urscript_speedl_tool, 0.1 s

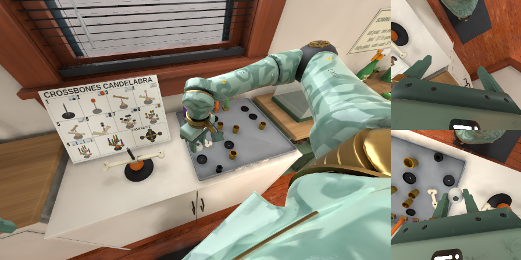R 8 414 301, 0 100 0, -67 0 -74, 34. L -348 289 -12, 0 100 0, -45 0 -89, 110. Base. Head -37 48. Camera 552, 0 74 67, 100 0 0

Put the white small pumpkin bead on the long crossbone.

speedl(in_tool([-0.145, 0.176, -0.040, -0.04, 0.04, 0.00]), a=5) # right
rq_move(188) # right
speedl(in_tool([0.000, 0.000, 0.000, 0.00, 0.00, 0.00]), a=5) # left
rq_move(0) # left
set_base([0.000, 0.000, 0.00])
set_head([0.00, 0.00])
